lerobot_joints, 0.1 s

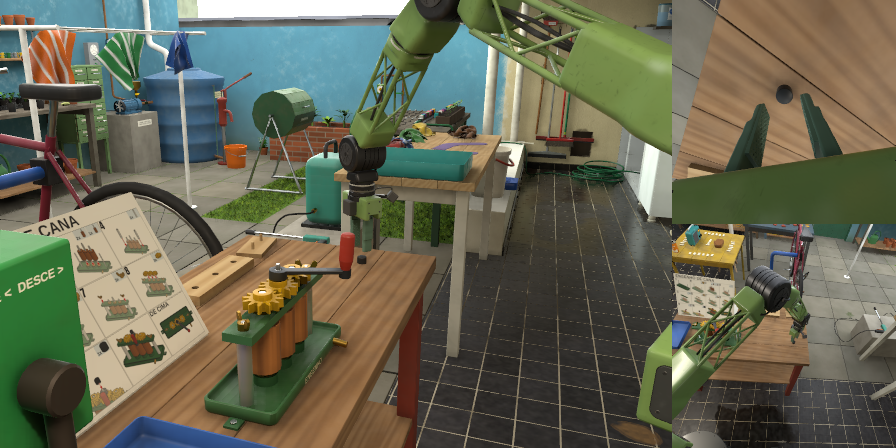R joints 17 63 81 0 36 91, 962 -272 40, 0 0 -100, -96 29 0, 42. Torso joints 775. Base. Camera 59 793 524, 65 -70 -29, -73 -68 0
{"j1.pos": 16.7, "j2.pos": 62.9, "j3.pos": 81.4, "j4.pos": -0.4, "j5.pos": 35.7, "j6.pos": 90.7, "grip.pos": 40, "t1.pos": 774.9, "forward.pos": 0.0, "left.pos": 0.0, "turn_left.pos": 0.0}

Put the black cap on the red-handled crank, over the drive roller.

{"j1.pos": 16.9, "j2.pos": 63.9, "j3.pos": 81.4, "j4.pos": -0.3, "j5.pos": 34.6, "j6.pos": 90.6, "grip.pos": 40, "t1.pos": 774.9, "forward.pos": 0.0, "left.pos": -0.1, "turn_left.pos": 0.0}
